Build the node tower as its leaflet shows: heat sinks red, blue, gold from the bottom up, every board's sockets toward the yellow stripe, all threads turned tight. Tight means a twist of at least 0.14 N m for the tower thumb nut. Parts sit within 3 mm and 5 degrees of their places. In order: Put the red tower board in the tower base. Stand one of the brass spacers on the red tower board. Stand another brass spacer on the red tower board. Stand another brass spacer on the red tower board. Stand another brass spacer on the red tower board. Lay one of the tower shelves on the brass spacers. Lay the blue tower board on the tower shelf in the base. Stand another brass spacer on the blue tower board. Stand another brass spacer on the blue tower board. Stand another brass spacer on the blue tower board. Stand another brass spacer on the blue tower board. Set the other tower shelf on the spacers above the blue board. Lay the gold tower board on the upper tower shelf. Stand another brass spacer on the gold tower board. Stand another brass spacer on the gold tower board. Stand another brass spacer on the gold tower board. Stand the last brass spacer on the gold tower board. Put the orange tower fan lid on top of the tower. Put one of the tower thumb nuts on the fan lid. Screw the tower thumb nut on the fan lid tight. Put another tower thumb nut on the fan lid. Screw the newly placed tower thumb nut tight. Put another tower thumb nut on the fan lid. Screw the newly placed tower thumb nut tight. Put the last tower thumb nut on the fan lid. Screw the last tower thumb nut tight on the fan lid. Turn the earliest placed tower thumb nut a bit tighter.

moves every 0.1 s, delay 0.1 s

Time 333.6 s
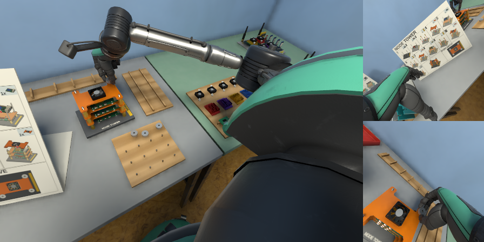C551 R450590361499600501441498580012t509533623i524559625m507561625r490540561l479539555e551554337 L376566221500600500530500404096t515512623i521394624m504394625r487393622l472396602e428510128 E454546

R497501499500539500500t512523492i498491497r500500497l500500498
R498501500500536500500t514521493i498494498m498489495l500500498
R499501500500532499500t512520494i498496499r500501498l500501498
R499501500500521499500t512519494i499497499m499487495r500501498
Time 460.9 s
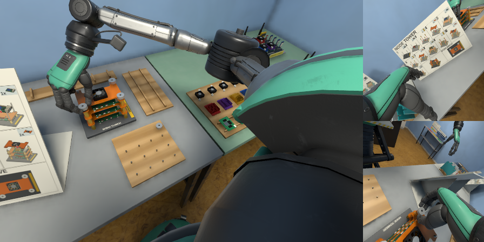C551 R441589330499600497448497414017t515531625i524563625m506562625r490540566l479539560e532548339 L376566221500600500530500404096t515512623i521394624m504394625r487393622l472396602e428510128 E454546

R501500500501530500500t501507498r500500497l501500497e528495503
R501500499501541500500t501507498
R501499499500547500500t501507498i500497499m500497499r500500497l501501497
R500500499500548501500t501508498i500496499m499496499r500500497
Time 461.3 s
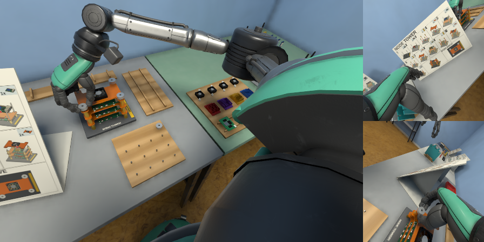C551 R441589330499600499415499448015t515532624i523563625m507562624r490540563l479540557e541547340 L376566221501600500530500404096t515512623i521394624m504394625r487393622l472396602e428510128 E454546

R500500499500548501500t502509498i500495499m499495499l500500498
R500500499500549500500r500500497l500500498e508504498
R499500499500550500500t502510498i499496499l500500498
R498500499500550500500r500501497l500501498
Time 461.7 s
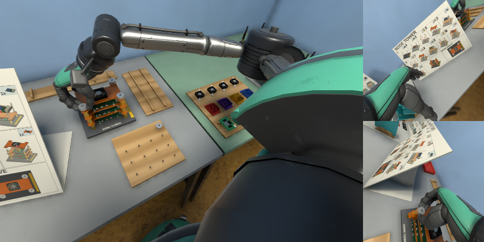C551 R441590330499600500401499516014t514532624i524562625m506561625r490540560l479540554e550546339 L376566221500600500530500404096t515512623i521394624m504394625r487393622l472396602e428510128 E454546

R498500499500551500500
R498500499501551500500t503508498i499497499m500497499r500501498l500501498
R498500499501550500500t503507498i500498499m500498499r500501499e456507497
R498500499500546499500t503506499i500499500m500499500r500502499
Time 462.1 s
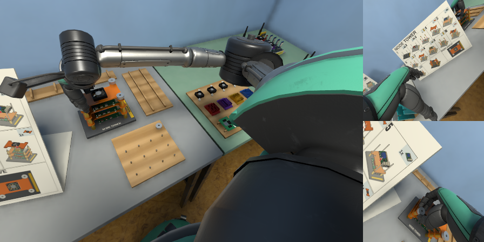C551 R441590330498600500437499578014t514532624i523562625m506561625r490541557l478541552e540550339 L376566221500600500530500404096t515512623i521394624m504394625r487393622l472396602e428510128 E454546

R498500499500540499500t503506499r500501501l501500501
R499500499501525499500
R499500500501510499500t503505499l501499502
Rt503504499i500499500r500500502
